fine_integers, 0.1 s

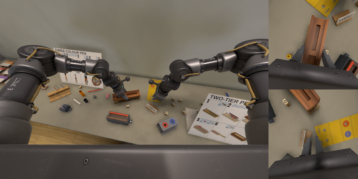R 460 -142 97, 14 23 -96, 96 -28 8, 14. L 496 64 77, 7 -37 -93, -98 -20 0, 56. Base. Head 0 54. Camera 124 0 657, 59 0 -81, 0 -100 0
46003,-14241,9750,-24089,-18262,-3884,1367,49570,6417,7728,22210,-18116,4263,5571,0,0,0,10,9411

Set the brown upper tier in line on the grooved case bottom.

45990,-14243,9791,-24086,-18265,-3889,1367,50446,6654,7200,22297,-18078,4371,4763,1,0,-1,9,9401
